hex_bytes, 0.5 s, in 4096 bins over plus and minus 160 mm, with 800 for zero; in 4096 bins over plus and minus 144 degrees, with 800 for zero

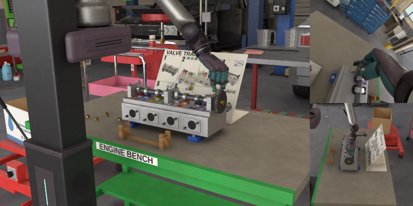R 222 325 1323, 1 100 1, 68 0 -73, 3, tips 14 33 125, 16 57 125, 7 45 63, -10 43 56, -22 41 51. Base. Camera 499, -1 27 96, 100 3 0

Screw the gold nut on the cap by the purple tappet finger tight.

7FF7F5804800801B17FFF8008008007F88137FE800800800800800800800800800800800800
